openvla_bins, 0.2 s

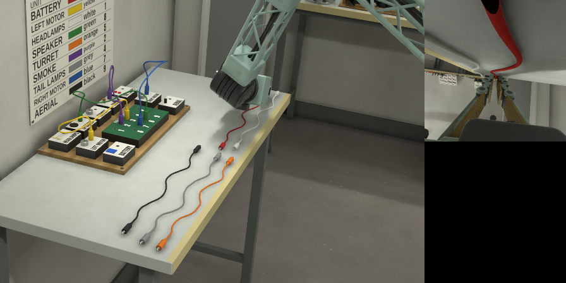R 142 -152 2077, 27 -4 96, -94 -21 26, 11. Camera 1577, 8 -89 -44

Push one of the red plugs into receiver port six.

128 128 128 128 128 128 0
